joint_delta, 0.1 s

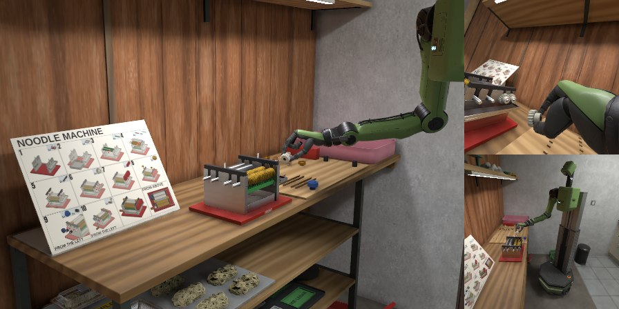R joints -16 25 99 -5 41, 501 -273 123, 66 20 -73, 75 -21 63, 7, tips 15 31 124, 17 61 125, 7 45 62, -10 43 56. Torso joints 819. Base. Camera 606 1276 469, 6 -97 -22, -100 -6 0

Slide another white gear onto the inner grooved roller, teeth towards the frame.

R521415517545522493t502516495i502483494m500500500r500500500 B500500500
